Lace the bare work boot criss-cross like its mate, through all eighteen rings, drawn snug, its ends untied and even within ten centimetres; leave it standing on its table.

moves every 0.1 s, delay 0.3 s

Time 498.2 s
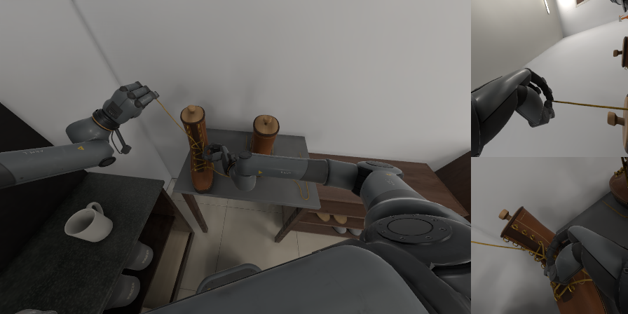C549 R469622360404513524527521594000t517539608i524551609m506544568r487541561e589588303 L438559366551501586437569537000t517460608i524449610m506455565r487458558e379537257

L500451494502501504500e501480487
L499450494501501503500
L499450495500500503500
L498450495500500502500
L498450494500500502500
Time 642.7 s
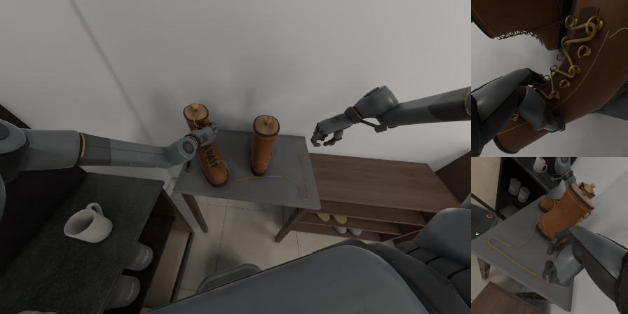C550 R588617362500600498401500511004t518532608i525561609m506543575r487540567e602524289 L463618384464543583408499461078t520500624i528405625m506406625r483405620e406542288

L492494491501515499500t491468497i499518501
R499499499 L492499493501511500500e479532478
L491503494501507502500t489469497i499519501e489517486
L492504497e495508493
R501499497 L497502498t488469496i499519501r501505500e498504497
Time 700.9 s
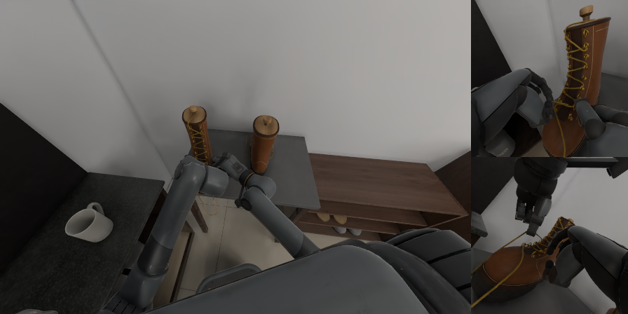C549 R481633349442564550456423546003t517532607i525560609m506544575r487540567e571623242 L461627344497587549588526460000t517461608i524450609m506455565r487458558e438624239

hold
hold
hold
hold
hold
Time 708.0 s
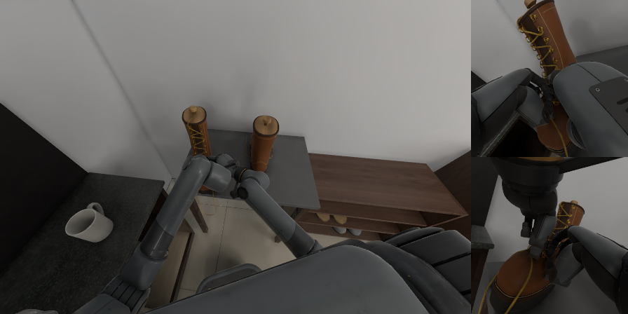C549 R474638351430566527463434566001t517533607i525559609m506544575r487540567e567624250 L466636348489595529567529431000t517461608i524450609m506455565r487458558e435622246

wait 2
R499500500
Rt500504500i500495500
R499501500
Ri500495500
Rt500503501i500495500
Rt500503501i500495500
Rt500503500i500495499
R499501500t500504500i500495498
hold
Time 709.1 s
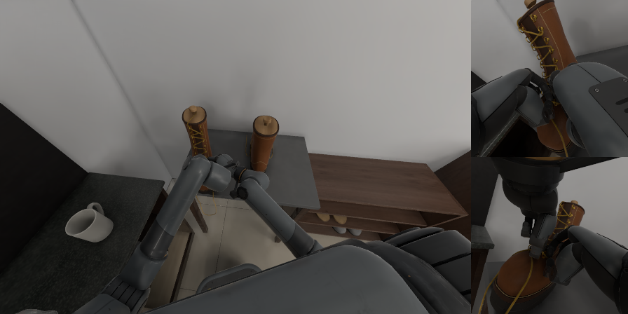C549 R474638351430566527463434566000t518537607i524553609m506544575r487540567e566624250 L466636348489595529567529431000t517461608i524450609m506455565r487458558e435622246

Rt500500499i500498499
Rt500503498i500496497m500500498r500500498
Rt500504498i499495497m500500497r500500497
R499501501
Rm500500497r500500497
Rm500500497r500500497
Rm500500497
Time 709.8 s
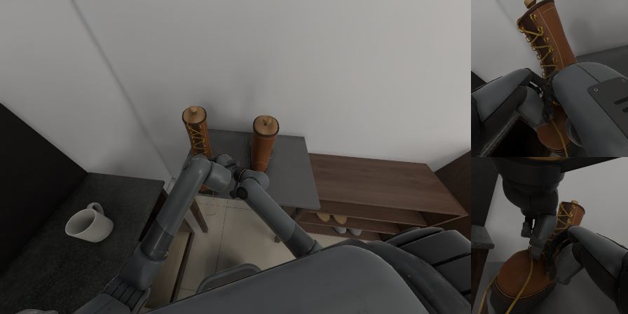C549 R473638351430566527463434566000t518539607i524551609m506544573r487540565e566624250 L466636348489595529567529431000t517461608i524450609m506455565r487458558e435622246

Rm500500497r500500497
Rm500500497
Rm500500497r500501498
hold
Rm500501498r500501499
Rr500501499
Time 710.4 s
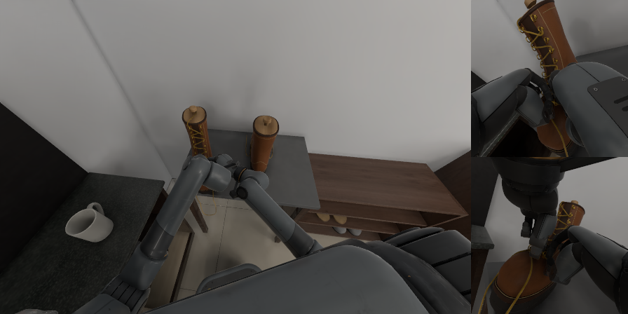C549 R473638351430566527463434566000t518539608i524551610m506544568r487540560e566624250 L466636348489595529567529431000t517461608i524450609m506455565r487458558e435622246

Rr500501499
R500501500
R502501500
R503501501
R504500501
hold
R503500501
hold
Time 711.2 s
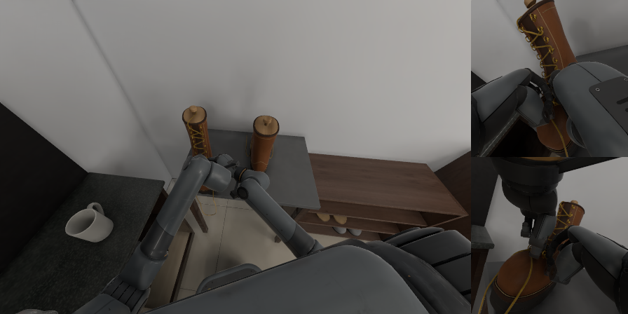C549 R474638351430566527463434566000t518539608i524551610m506545565r487542558e567624250 L466636348489595529567528431000t517461608i524450609m506455565r487458558e435622246

hold
L500500500
hold
hold
hold
hold
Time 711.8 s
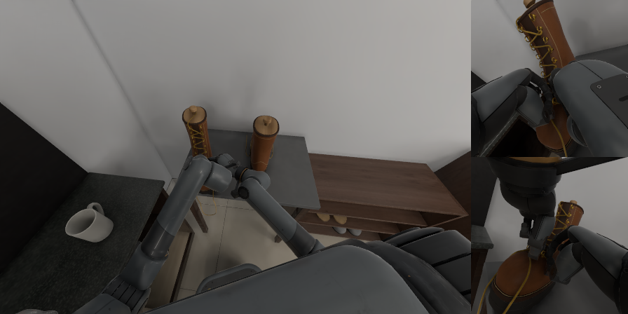C549 R475638351430566527463434566000t517540608i524551610m506545565r487542558e567624250 L466637348489595529566528431000t517461608i524450609m506455565r487458558e435622246

L500500500
hold
hold
hold
L500500500
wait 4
Lt500498498i500501498m500501502r500501502
Lt500502499i500495499m500500505r500502506
Lt500504500i501492500m500500506r500502508
Lt500504500i501492500m500500506
Rt501502498i500496497m500500501 Lt500504500m500500505r500500504
Rm500499502r500500501 Li500498500m500501504
Rm500499503r500499502 Lt501502500
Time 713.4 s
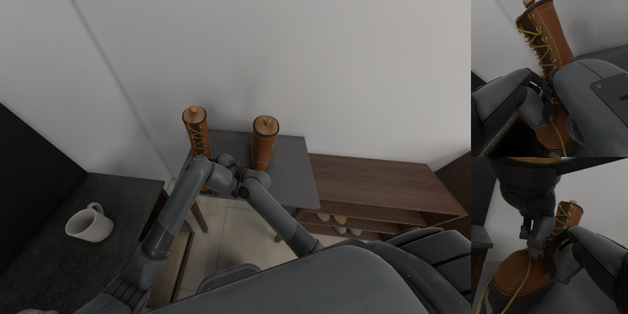C549 R475638351430566527463434566000t517540608i524551610m506545565r487542558e568624250 L466637348489595529567529431000t517463607i525446608m506456570r487460563e435622246

Rt500503499 Lt501500500m500500501
Rr500499502 L499498500t500499500
Rm500500501 L498496499
L498494498
R500499499 L499491497t500502500i500498500
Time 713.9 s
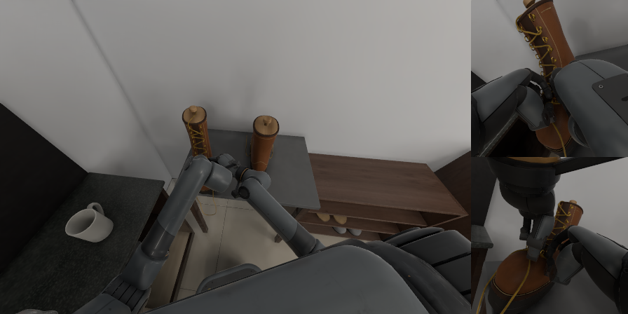C549 R475638351430566527463434566000t517539607i524551609m506544568r487541560e568624250 L466637348489595529567529431001t517467607i525441609m506456575r487460567e435622246

R502497498 L498486495t500502500
R505493498 L496481493i500499500
R508486498 L490479492501500500500
R510479498 L486479492502499499500
R511471500502500500500 L489480493505499498500
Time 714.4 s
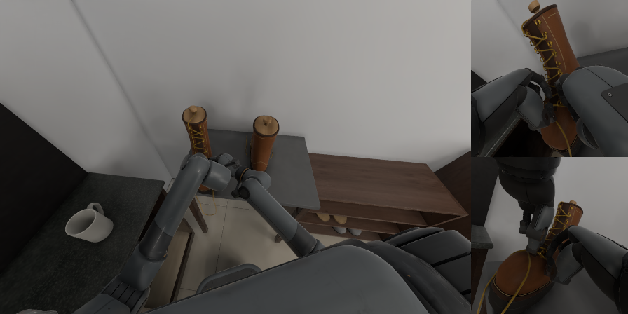C549 R475637351430566527463434566000t517539608i524551609m506544568r487541561e568624250 L465632347489595529567529431002t517467607i525440609m506456575r487460567e435621246

R511465503504500499500 L493481496509498498500
R510460506507500499500 L498482500514497496500
R510458508510499498500 L502484503517497495500
R508458509513499498500 L504485504517497494500
R507459510515499498500 L504485504517498493500
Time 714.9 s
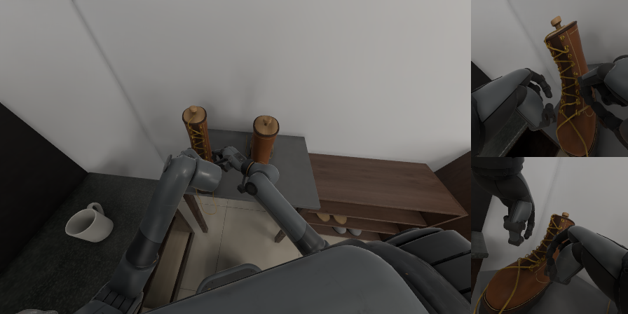C549 R480624351431566529463433564000t517539608i524551609m506544569r487541561e571623249 L460621344491593537568532435003t517468607i525440609m506456575r487460567e431622243

R505460510516498497500e512494522 L504485504518499493500
R504463510517497496500e515491525 L504485504518500493500
R503467509518496497500e520487526 L504485504517501492500
R502471508518496497500e523484527 L504485504517501492500
R501473508518496496500e525480528 L504485505517502492500
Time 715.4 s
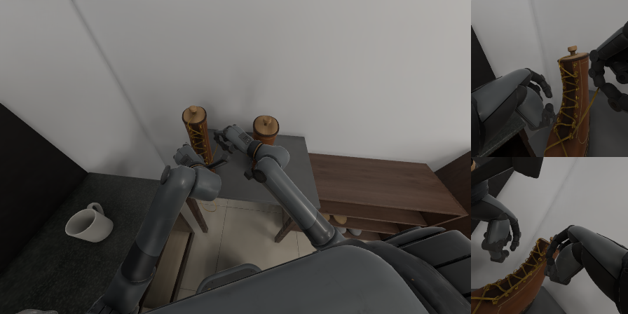C549 R485601356433560543458421545000t517539608i524551609m506544569r487541561e576621258 L462612347500577564576542450003t517468607i525440609m506456575r487460567e430623237

R500474508518495496500e527475529 L503484505516503491500
R500476507518495496500e529468529 L503484505516505490500
R500477506518495496500e531461530 L503485505516506490500
R499477506518494496500e532451533 L503484506515506490500
R498478506517493496500 L504484506514507490500
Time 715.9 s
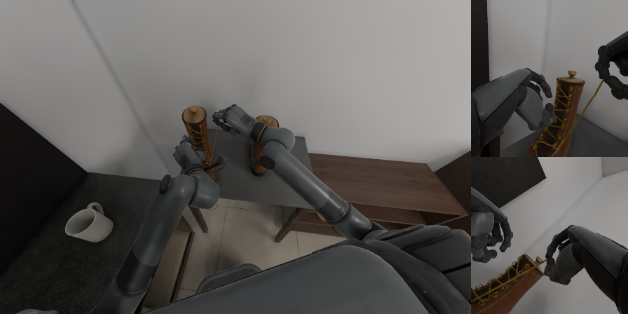C549 R486585361433548557449415513000t517539608i524551609m506544569r487541561e589611273 L465602350513552584581543461003t517468607i525440609m506456575r487460567e428624233

R498479506516493496500 L504484507514508490500
R498479506514492497500 L503484507513509490500
R499479506513491498500 L502483506512510490500
R499479507511491498500 L503483507511510489500
R499479507510491498500 L503483508510511489500
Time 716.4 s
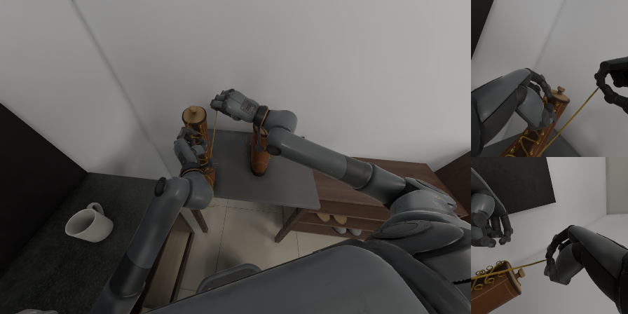C549 R485572365430534563443421479000t517539608i524551609m506544569r487541561e604584290 L468593353531523592584538462003t517468607i525440609m506456575r487460567e425623230

R499479507510491498500 L504482508510512490500
R498480507509490498500 L503482507509513490500
R497480507507489499500 L503482507507514490500
R497481507505490501500 L502485507506512491500
R497483506504491501500 L503488506504510493500
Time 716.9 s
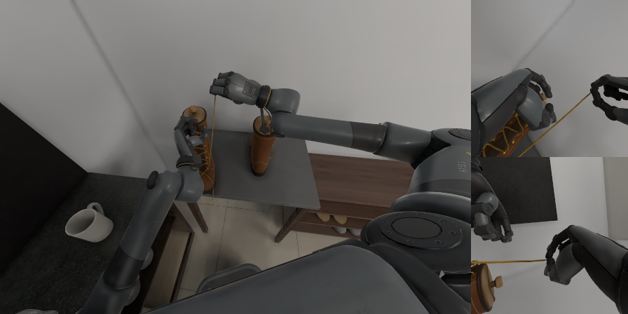C549 R485560369421524557445430454000t517539608i524550609m506544569r487541561e605558300 L470582357552497586582530452003t517468607i525440609m506456575r487460567e422622233

R498487504502493501500 L502493503502506496500
R498491502501495501500 L501496501501503498500
R499496501
hold
hold
